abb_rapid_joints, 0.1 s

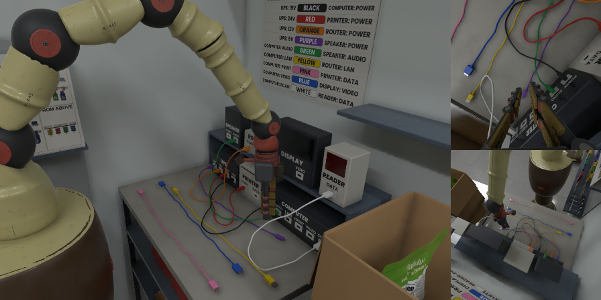R joints 8 32 28 83 -5 33 45, 655 -105 89, 4 -5 -100, 77 64 0, 20. Torso joints 392. Base. Camera 85 -756 660, 50 77 -40, 84 -54 0
MoveAbsJ [8.5,32.3,28.0,83.2,-4.6,33.4,45.2], vmax, fine, tool0;
g_MoveTo 20.0;
Set_torso [391.6];
Set_base [0.0,0.0,0.0];

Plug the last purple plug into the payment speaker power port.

MoveAbsJ [9.1,33.4,27.6,81.5,-5.4,35.1,58.7], vmax, fine, tool0;
Set_base [0.1,0.0,0.0];
